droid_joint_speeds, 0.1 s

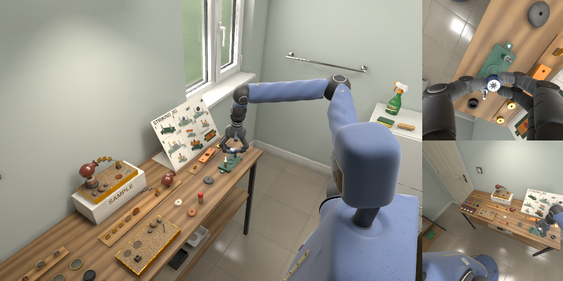R joints 128 68 -126 111 -81 10 103, 670 -523 93, 8 1 -100, 89 45 7, 19, tips 0 -22 158, 15 19 160, -15 20 160. Torso joints 565. Base. Camera 120 515 995, 45 -68 -58, -83 -55 0

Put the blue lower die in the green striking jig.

[-0.12, -0.04, -0.01, -0.10, 0.09, 0.10, -0.04, 0.97, 0.000, 0.000, 0.000, 0.000, 0.000, 0.000, 0.000, 0.000, 0.000, 0.003, 0.000, 0.000, 0.00]
